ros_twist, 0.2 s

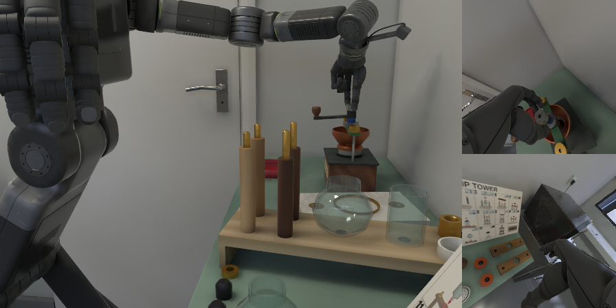R 289 -501 347, 0 0 -100, 50 -87 -1, 96, tips 15 -12 123, 21 106 124, 4 106 125, -13 107 122, -28 104 102. L 590 279 228, 1 0 -100, 1 -100 0, 35, tips 15 -22 125, 24 -72 125, 6 -72 125, -10 -40 62, -22 -39 57. Base. Camera 440 -759 377, -15 95 -26, 99 15 -3

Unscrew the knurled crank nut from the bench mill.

right_twist: {linear: {x: -0.001, y: 0.002, z: 0.001}, angular: {x: 0.00, y: 0.00, z: 0.00}}
right_gripper: {position: 0.096}
right_thumb: {thumb_x: 0.000, thumb_y: 0.000, thumb_z: 0.000}
right_index: {index_x: 0.000, index_y: 0.000, index_z: 0.000}
right_middle: {middle_x: 0.000, middle_y: 0.000, middle_z: 0.000}
right_ring: {ring_x: 0.000, ring_y: 0.000, ring_z: 0.000}
right_little: {little_x: 0.000, little_y: 0.000, little_z: 0.000}
left_twist: {linear: {x: -0.004, y: 0.003, z: -0.003}, angular: {x: 0.01, y: -0.01, z: -2.07}}
left_gripper: {position: 0.035}
left_thumb: {thumb_x: 0.000, thumb_y: 0.000, thumb_z: 0.000}
left_index: {index_x: 0.000, index_y: 0.000, index_z: 0.000}
left_middle: {middle_x: 0.000, middle_y: 0.000, middle_z: 0.000}
left_ring: {ring_x: 0.001, ring_y: 0.001, ring_z: 0.007}
left_little: {little_x: -0.002, little_y: -0.001, little_z: 0.004}
cmd_vel: {linear: {x: 0.000, y: 0.000}, angular: {z: 0.00}}
